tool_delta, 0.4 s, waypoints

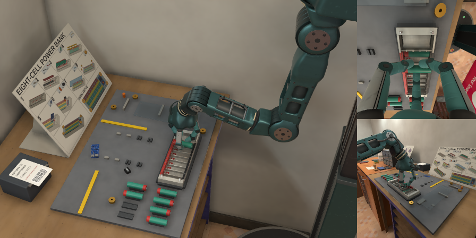R 13 1205 1174, 0 100 0, 71 0 -71, 19, tips 0 -16 150, 13 7 150, -20 11 152. Base. Camera 1267, 0 68 73, 100 0 0

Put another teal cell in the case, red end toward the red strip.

R501498503503499499485t500502499i497498498m510494495 B500500500
